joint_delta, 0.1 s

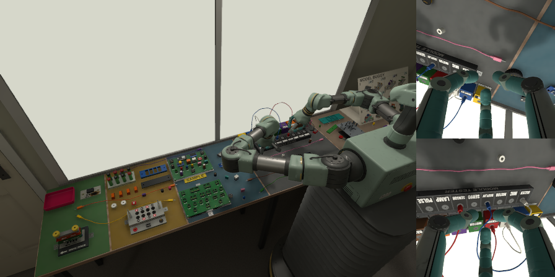R joints 83 24 -87 102 97 -90 45, 539 -16 152, 27 22 -94, 43 84 32, 26, tips 0 -21 147, 18 11 146, -18 11 146. L joints 76 54 -82 123 96 -91 52, 475 210 138, 28 -16 -95, -67 67 -31, 26, tips 0 21 147, 19 -10 146, -18 -10 147. Torso joints 429. Base. Camera -338 821 1099, 70 -25 -67, -35 -94 -2

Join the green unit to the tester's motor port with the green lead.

R548493434552595418534501t500501500i500500500m500500500 L560466437499611392538499t500500500i500500500m500500500 B500500500
